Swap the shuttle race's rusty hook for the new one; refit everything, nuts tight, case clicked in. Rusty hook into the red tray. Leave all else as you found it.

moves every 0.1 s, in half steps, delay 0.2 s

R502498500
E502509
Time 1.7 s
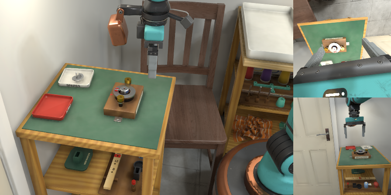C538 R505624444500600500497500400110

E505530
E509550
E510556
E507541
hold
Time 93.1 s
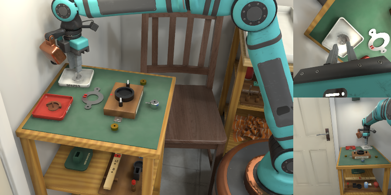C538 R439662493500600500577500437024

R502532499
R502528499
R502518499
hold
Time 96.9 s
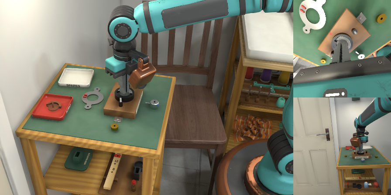C538 R484660461500600500572500569003

R501500499500500500540
R501498501500500500540
R501498501500500500540
R501498501500500500540
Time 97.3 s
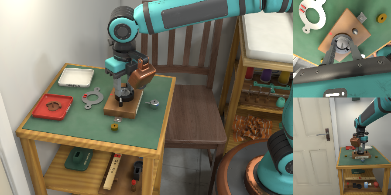C538 R484661461500600500572500569043

R503498500500500500540
R503498500500500500540
R503496500500500500520
hold
R497494500500502500500
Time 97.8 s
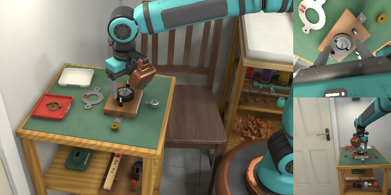C538 R484661461500600500572500569084

R486484503500514500500
R468470505500532500500
R442466510500560500500
R420470515500582500500
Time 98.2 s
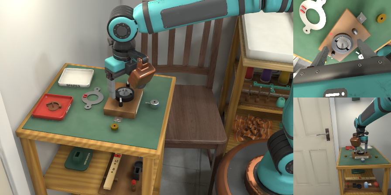C538 R483659461500600500575500566084

R406490518500596500500
R404512519499598502500
R417538516499586502500
R435554512500568502500
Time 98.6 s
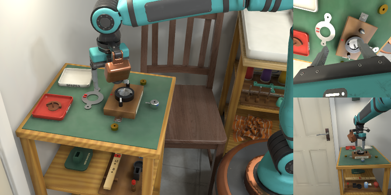C538 R467656464501600500599499515084

R462554505500542500500
R482542503
R496524501500506502500
hold
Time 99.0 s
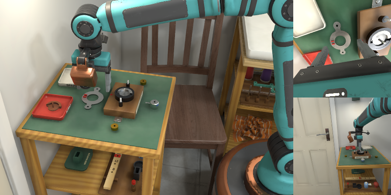C538 R458665466501600499599499484084

hold
hold
R502508500
R502518500
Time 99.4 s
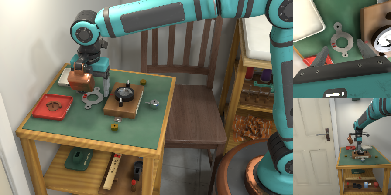C538 R457667466500600500598500483084

R502526500
R502524500
R502516500
hold
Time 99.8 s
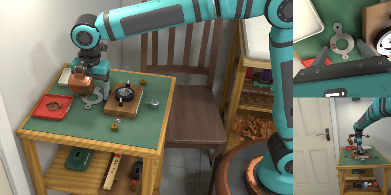C538 R457671466500600500599500483084

hold
hold
R502498500500500500460
R502498500500500500460
R502498500500500500460
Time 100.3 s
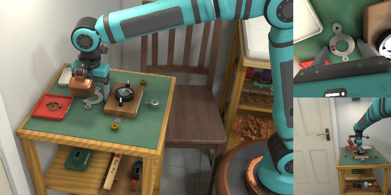C538 R458672466500600500599500483084

R502498500500500500490
R502496500500500500490
R502484500500500500490
R502466500
R514442498
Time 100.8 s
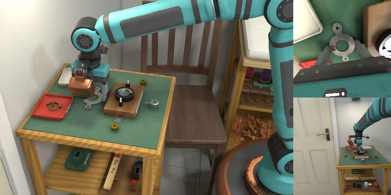C538 R458672466500600500599500483071

R528424495
R553416491
R573416487
R593430484
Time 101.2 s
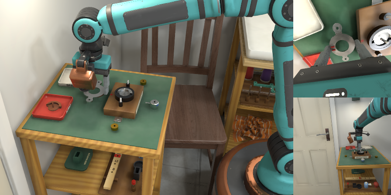C538 R461661465500600500599500483071

R599448483
R593478484
R577506489
R552524493
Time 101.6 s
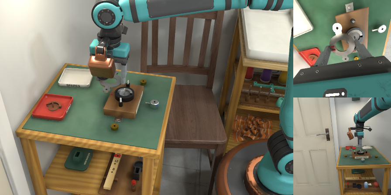C538 R478651462499600500599500483071

R530528495
R512518498
hold
hold
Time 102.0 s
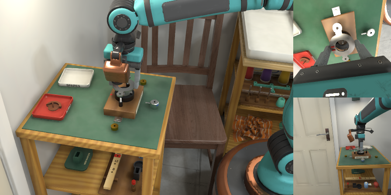C538 R484656461500600500599500483071

hold
R502504500
R502512500
R502518500
R502518500
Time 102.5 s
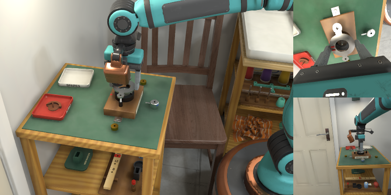C538 R484656461500600500599500483071

R502516500
R502516500
hold
hold
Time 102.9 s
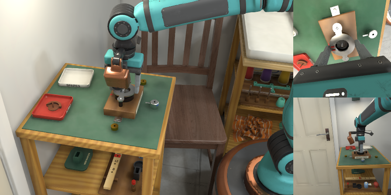C538 R484660461500600500599500483071

R502498502
hold
hold
R502498500502500500514
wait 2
